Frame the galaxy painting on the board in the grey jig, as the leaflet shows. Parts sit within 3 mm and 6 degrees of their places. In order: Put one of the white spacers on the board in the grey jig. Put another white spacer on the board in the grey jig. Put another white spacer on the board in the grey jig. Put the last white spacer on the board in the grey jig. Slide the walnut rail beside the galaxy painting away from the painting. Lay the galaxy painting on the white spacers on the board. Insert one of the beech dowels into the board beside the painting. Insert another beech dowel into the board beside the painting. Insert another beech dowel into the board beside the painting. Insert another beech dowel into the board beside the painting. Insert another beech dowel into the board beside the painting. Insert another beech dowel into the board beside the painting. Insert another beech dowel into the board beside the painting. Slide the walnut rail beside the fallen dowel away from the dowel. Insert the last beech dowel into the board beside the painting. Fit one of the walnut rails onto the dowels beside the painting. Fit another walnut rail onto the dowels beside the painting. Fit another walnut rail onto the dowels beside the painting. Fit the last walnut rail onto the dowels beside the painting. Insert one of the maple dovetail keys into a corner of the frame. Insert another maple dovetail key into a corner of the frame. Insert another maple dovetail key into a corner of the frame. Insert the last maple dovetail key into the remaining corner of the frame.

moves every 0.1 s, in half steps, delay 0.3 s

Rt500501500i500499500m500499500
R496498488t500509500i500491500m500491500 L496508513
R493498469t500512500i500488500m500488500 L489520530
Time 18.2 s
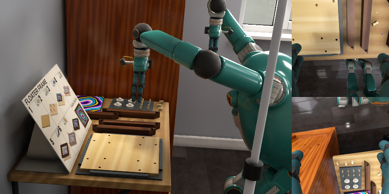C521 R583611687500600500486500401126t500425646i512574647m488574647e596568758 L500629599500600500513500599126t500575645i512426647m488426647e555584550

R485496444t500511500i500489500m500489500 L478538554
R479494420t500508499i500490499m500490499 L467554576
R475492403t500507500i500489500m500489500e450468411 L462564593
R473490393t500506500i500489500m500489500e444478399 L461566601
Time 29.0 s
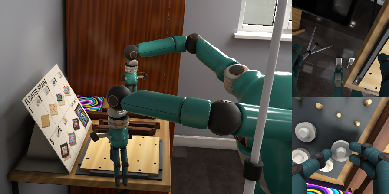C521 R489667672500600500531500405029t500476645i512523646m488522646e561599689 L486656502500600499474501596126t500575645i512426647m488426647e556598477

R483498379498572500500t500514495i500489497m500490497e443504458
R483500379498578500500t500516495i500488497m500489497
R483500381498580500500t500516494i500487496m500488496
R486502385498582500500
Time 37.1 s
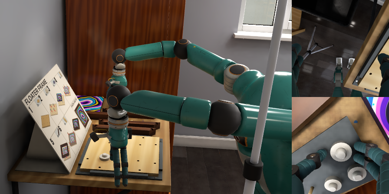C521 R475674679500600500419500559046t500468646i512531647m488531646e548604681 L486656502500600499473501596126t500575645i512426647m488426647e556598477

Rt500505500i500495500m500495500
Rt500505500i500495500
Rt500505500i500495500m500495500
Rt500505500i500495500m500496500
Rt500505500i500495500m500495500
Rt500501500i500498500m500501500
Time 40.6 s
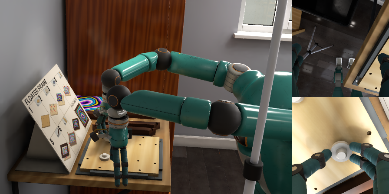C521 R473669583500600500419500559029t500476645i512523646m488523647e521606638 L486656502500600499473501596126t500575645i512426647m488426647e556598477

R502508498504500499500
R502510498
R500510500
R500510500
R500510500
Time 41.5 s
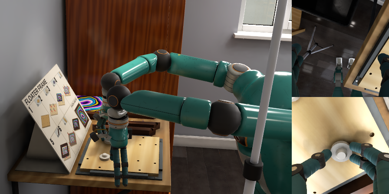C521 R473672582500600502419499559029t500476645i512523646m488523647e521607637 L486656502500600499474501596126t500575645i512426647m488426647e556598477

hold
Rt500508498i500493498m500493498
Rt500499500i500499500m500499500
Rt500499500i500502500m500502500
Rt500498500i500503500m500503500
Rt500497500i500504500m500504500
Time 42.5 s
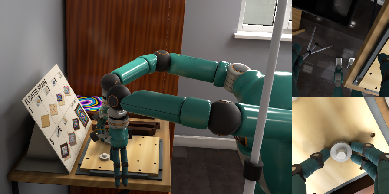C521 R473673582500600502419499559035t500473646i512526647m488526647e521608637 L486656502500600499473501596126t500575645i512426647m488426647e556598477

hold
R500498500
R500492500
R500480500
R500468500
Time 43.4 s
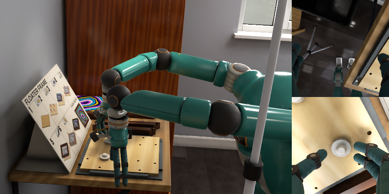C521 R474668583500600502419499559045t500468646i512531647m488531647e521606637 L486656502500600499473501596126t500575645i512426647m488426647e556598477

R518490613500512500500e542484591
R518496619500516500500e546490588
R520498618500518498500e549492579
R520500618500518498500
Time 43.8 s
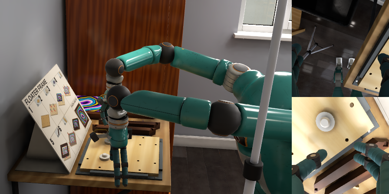C521 R476662596500600502422499563045t500468646i512531647m488531647e526602650 L486657502500600499474501596126t500575645i512426647m488426647e556599477

R518500619500518500500
R518500617500518500500
R518500617500520500500
R518500617500520500500
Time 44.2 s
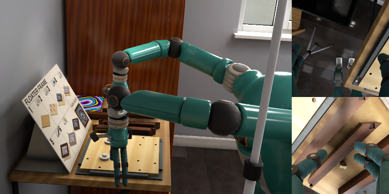C521 R481662625500600501432499573045t500468646i512531647m488531647e536600668 L486657502500600499474501596126t500575645i512426647m488426647e556598477

R518500619500520500500
R520500618500518500500
R520500616500516500500
R518502619500516500500
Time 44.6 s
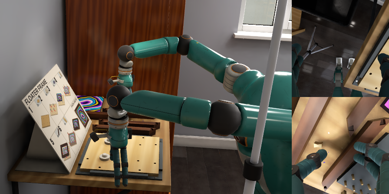C521 R485662650500600501443499582045t500468646i512531647m488531647e549599681 L486657502500600499473501596126t500575645i512426647m488426647e556598477

R518506615500514500500
R519510608500512500500
R516518589500508500500
R511526559500506500500
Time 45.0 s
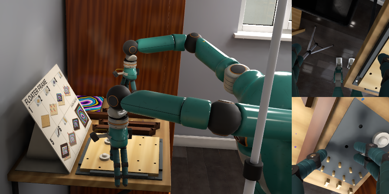C521 R489662676500600500454500589045t500468646i512531647m488531647e560598688 L486656502500600499473501596126t500575645i512426647m488426647e556598477

R504524528
R502512510
hold
hold
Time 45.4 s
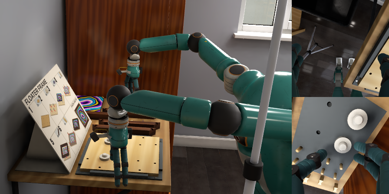C521 R492665691500600499459501591045t500468646i512531647m488531647e565598690 L486656502500600499473501596126t500575645i512426647m488426647e556598477

hold
R498516498
R498530498
R500534500
R500530500
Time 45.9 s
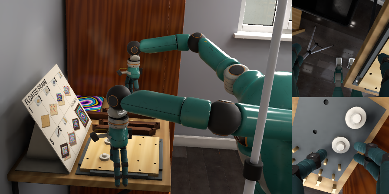C521 R492667693500600500459500591045t500468646i512531647m488531647e565598690 L486656502500600499473501596126t500575645i512426647m488426647e556598477

R500518498
hold
hold
hold
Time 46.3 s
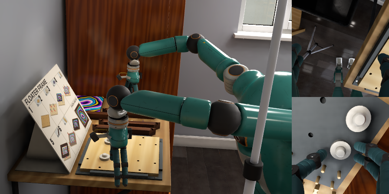C521 R492673693500600500459500591045t500468646i512531647m488531647e563599690 L486656502500600499474501596126t500575645i512426647m488426647e556598477

hold
Rt500504500i500496500m500495500
Rt500505500i500495500
Rt500505500i500495500m500495500
Rt500505500i500495500m500495500
Rt500505500i500495500m500495500
Rt500505500i500495500m500495500
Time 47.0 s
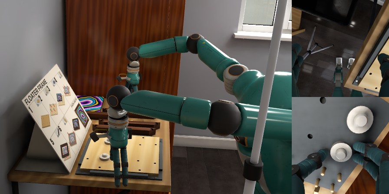C521 R491674692500600500459500591040t500471646i512528647m488528647e563599690 L486656502500600499474501596126t500575645i512426647m488426647e556598477

Rt500501500i500499500m500499500
Rt500507497i500495498m500495498
Rt500513495i500491497m500490497
Rt500517494i500487496m500487496
R500498500
R502480498m500487496
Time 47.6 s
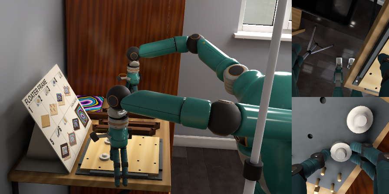C521 R491674692500600500459500591032t500475646i512524647m488524647e563599690 L486656502500600499473501596126t500575645i512426647m488426647e556598477

R500460488
R503454453
R505460414
R507474390
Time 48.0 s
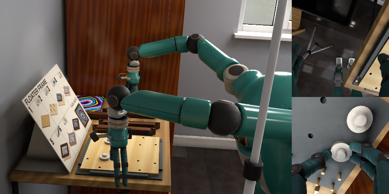C521 R492674692500600500459500591029t500476645i512523646m488523647e564599690 L486657502500600499473501596126t500575645i512426647m488426647e556598477

R507486375
R508494369e475498486
R510498369
R510500367
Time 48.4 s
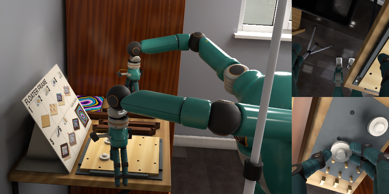C521 R493664676500600500459500591029t500476645i512523646m488523646e565597690 L486656502500600499473501596126t500575645i512426647m488426647e556598477

R510502371
R508500369
R510500369e438500451
R510502369
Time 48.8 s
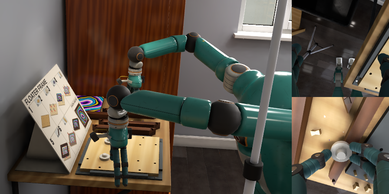C521 R495664648500600500459500591029t500476645i512523646m488523646e557597686 L486656502500600499473501596126t500575645i512426647m488426647e556598477

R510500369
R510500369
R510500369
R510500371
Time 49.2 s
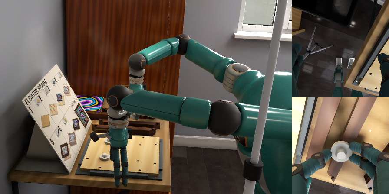C521 R497664620500600501459500591029t500476645i512523646m488523646e544598676 L486656502500600499474501596126t500575645i512426647m488426647e556598477

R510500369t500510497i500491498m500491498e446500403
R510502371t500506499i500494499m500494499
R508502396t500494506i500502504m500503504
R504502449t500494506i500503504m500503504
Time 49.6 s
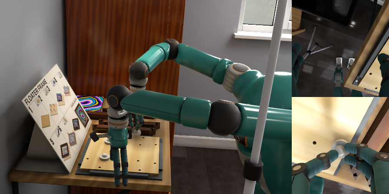C521 R499664592500600501459499591006t500490641i512513644m488512643e530600658 L486656502500600499474501596126t500575645i512426647m488426647e556598477

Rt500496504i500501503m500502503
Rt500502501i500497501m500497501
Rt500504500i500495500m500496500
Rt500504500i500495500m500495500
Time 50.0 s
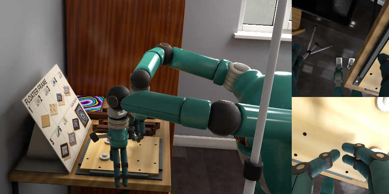C521 R501664571500600501459499591005t500489644i512512646m488511646e523601641 L486657502500600499473501596126t500575645i512426647m488426647e556598477

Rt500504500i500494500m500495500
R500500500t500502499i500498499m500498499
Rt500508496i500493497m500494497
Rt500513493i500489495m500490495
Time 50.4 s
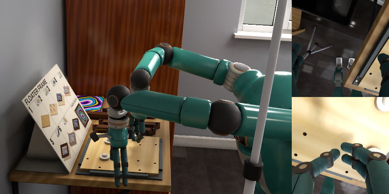C521 R501664571500600500459500591000t500491645i512508647m488508647e523601641 L486657502500600499474501596126t500575645i512426647m488426647e556598477

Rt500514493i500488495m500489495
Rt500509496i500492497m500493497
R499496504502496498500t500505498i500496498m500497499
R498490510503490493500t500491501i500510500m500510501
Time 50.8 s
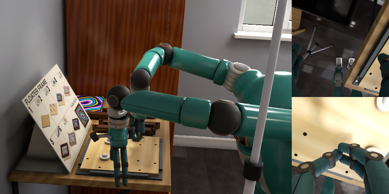C521 R501664571500600500459500591000t500495644i512504646m488505645e523601641 L486656502500600499474501596126t500575645i512426647m488426647e556598477

R495486517506486489500t500475502i500522501m500523502
R493488521508482487500t500472502i500527501m500523501
R494492523510478484500t500478501i500522501m500521501
R494496525509476482500
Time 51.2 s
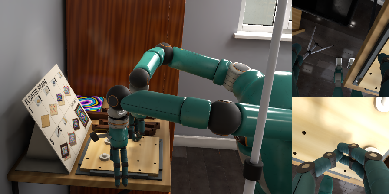C521 R500663572502600501456500590000t500496644i512504645m488505645e523601641 L486656502500600499473501596126t500575645i512426647m488426647e556598477

R492498528511476482500
R492500530514476484500
R492502528514476486500
R494504525512478488500
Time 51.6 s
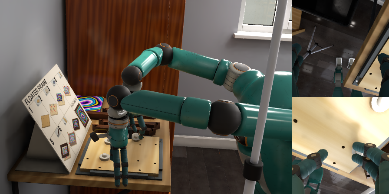C521 R499661577513599509443500582044t500468645i512530647m488529647e522601639 L486656502500600499473501596126t500575645i512426647m488426647e556598477

R494508523513480490500
R493512521511482490500
R496510515507488493500
R499504508
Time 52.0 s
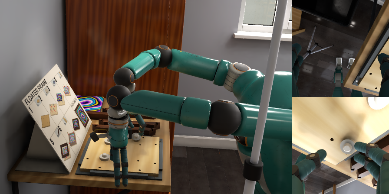C521 R498661584521595521430500571047t500467645i512532647m488531647e521602636 L486657502500600499473501596126t500575645i512426647m488426647e556598477

hold
hold
hold
R506504497502464500500e503478491
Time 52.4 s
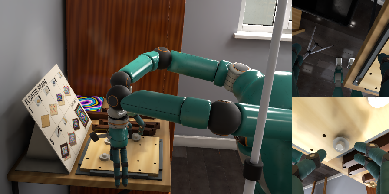C521 R497663587524593528423500564047t500467645i512532647m488531647e521604634 L486657502500600499474501596126t500575645i512426647m488426647e556598477

R510508496504428499500
R514508496504412499500e503480495
R514510500504418497500
R509516505502448500500
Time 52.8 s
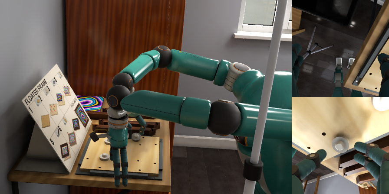C521 R497663587521593531417500556047t500467645i512532647m488531647e521602633 L486657502500600499473501596126t500575645i512426647m488426647e556598477

R504522510
R500524510
R499520508
R499516506
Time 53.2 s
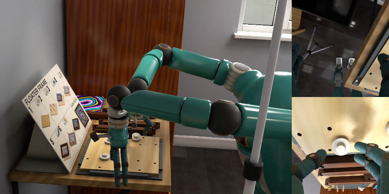C521 R500667588501592540400500504047t500467645i512532647m488531647e521600633 L486656502500600499474501596126t500575645i512426647m488426647e556598477

R501510506
R501506504
hold
hold
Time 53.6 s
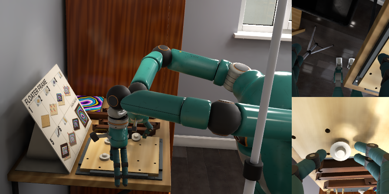C521 R499671589501592539400500504047t500467645i512532647m488531647e521602635 L486656502500600499474501596126t500575645i512426647m488426647e556598477

hold
Rt500505500i500495500m500495500
hold
Rt500505500i500495500m500495500
Rt500505500i500495500m500495500
Rt500505500i500495500m500495500
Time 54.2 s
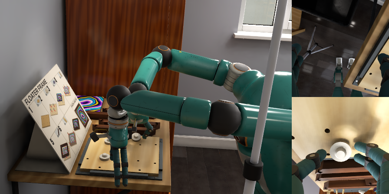C521 R499671590502592539400500504046t500468645i512531647m488531647e521602635 L486656502500600499473501596126t500575645i512426647m488426647e556598477

Rt500505500i500495500m500495500
Rt500500501i500495500m500495500
Rt500504499i500497499m500497499
Rt500511497i500493498m500493498
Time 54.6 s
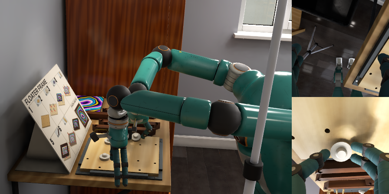C521 R499671590502592539400500504033t500474645i512525647m488525647e521602635 L486656502500600499473501596126t500575645i512426647m488426647e556598477

Rt500517493i500490496m500490496
R500492500t500517493i500489496m500489496
R500478500498500500500t500517494i500487496m500487496
R503466493488500500500i500486496
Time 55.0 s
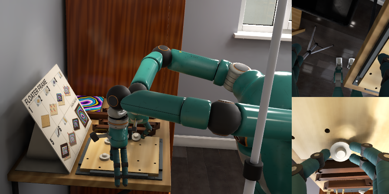C521 R499671590501592539400500504031t500475646i512523647m488523647e521602635 L486656502500600499473501596126t500575645i512426647m488426647e556598477

R508460485474500500500t500515495
R514472475464500502500
R519496469456500501500
R520516473460500500500
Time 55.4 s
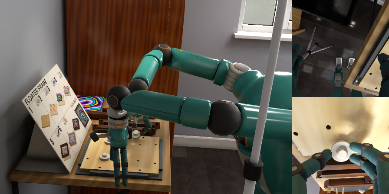C521 R500667589502593536400500504029t500477645i512524646m488523646e522600637 L486657502500600499474501596126t500575645i512426647m488426647e556598477

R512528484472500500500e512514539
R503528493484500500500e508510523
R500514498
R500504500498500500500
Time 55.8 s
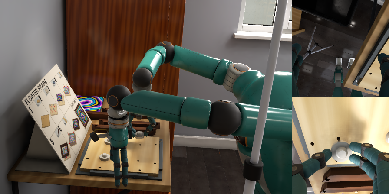C521 R503665583501599511400500504029t500477645i512523646m488523646e525601648 L486656502500600499474501596126t500575645i512426647m488426647e556598477

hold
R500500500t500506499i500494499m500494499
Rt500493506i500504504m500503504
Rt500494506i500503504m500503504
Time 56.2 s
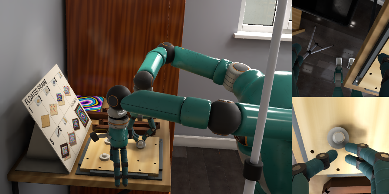C521 R504669582500600501400500504011t500487642i512515644m488515644e526602651 L486656502500600499473501596126t500575645i512426647m488426647e556598477

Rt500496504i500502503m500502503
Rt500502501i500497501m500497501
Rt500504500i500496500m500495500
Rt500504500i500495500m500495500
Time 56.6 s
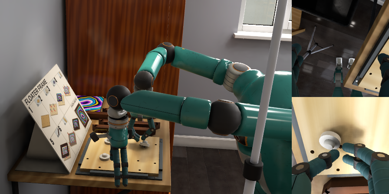C521 R504669582500600501400500504007t500488644i512512646m488512646e526602651 L486657502500600499474501596126t500575645i512426647m488426647e556598477

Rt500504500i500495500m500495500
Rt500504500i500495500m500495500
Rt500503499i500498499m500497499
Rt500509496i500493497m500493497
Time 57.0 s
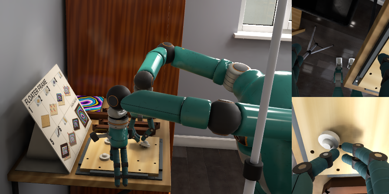C521 R504669582500600501400500504001t500490645i512509647m488509647e526602651 L486656502500600499474501596126t500575645i512426647m488426647e556598477

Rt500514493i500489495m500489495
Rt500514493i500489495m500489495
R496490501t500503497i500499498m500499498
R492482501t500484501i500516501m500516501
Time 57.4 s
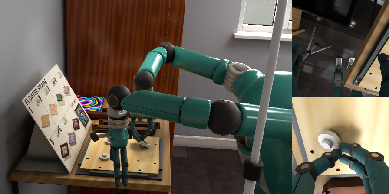C521 R504669582500600501400500504000t500495644i512505646m488504646e526602651 L486656502500600499473501596126t500575645i512426647m488426647e556598477

R494476499t500474502i500522501m500525501
R500478500498502500500t500472503i500526502
R508488501488508500500t500482501m500518501
R514500502476516502500t500491500m500510500
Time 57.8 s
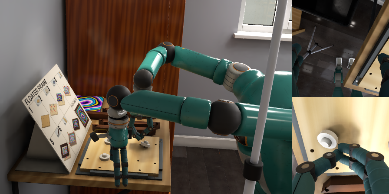C521 R503667582500600501400500504000t500495643i512506645m488505645e526602651 L486656502500600499473501596126t500575645i512426647m488426647e556598477

R517504503470522505500
R517502503468524505500i500502500
R516502501468522505500
R516502501469522507500
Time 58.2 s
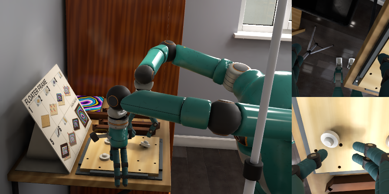C521 R504664581499600492401500510044t500468646i512530647m488530647e529601656 L486657502500600499473501596126t500575645i512426647m488426647e556598477

R518504501469522509500
R516504501471520509500
R510502500483512505500
hold
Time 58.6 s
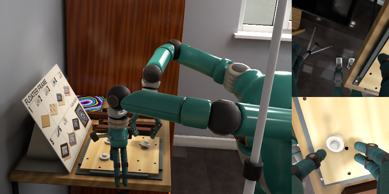C521 R508665581491595470404500527048t500467646i512532647m488532647e536602668 L486657502500600499473501596126t500575645i512426647m488426647e556598477

hold
R503504495502520500500
R509506491502540500500e487494484
R510508488502546500500
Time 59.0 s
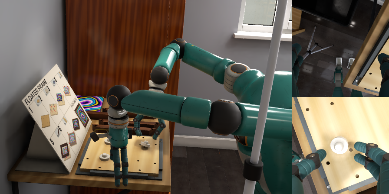C521 R510665581484590458407500536048t500467646i512532647m488532647e542603675 L486656502500600499473501596126t500575645i512426647m488426647e556598477

R506508489502544498500
R500514490502530498500
R496520490
R495520493
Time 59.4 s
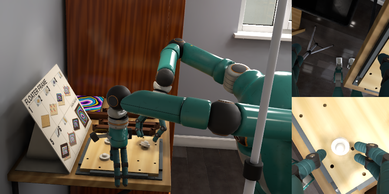C521 R511666580477590463415500553048t500467646i512532647m488532647e539602672 L486657502500600499474501596126t500575645i512426647m488426647e556599477

R495516495
R495512497
R498510498
hold
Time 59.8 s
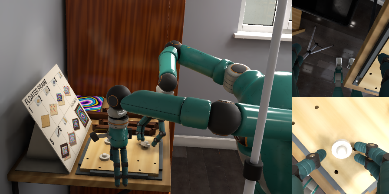C521 R511669578472591469426500567048t500467646i512532647m488532647e536604668 L486656502500600499473501596126t500575645i512426647m488426647e556598477

hold
R500500500
hold
Rt500504500i500496500m500496500
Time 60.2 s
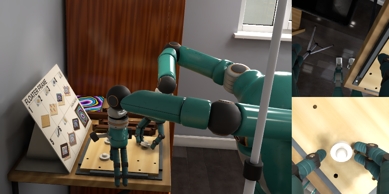C521 R510672577472591468426500567048t500467646i512532647m488532647e535605668 L486656502500600499473501596126t500575645i512426647m488426647e556598477

Rt500505500i500495500m500495500
Rt500505500i500495500m500495500
Rt500505500i500495500m500495500
Rt500505500i500495500m500495500
Rt500505500i500495500m500495500
Rt500505500i500495500m500495500
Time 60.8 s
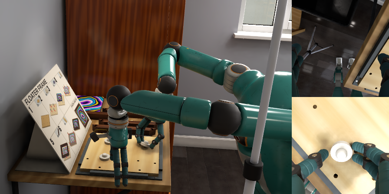C521 R510672577472591468426500567040t500471646i512528647m488528647e535605668 L486656502500600499474501596126t500575645i512426647m488426647e556598477

Rt500501500i500500499m500495500
Rt500503499i500498499m500499499
Rt500506498i500496499m500497499
Rt500509497i500493499m500495498
Rt500507498i500495499m500496499
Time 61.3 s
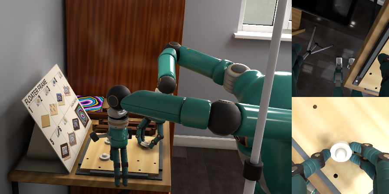C521 R510672577472591468426500567031t500475646i512524647m488523647e535605668 L486656502500600499474501596126t500575645i512426647m488426647e556598477

R500498500i500495499m500495499
R498488500504500497500
R494476501509500493500
R490480504514500486500
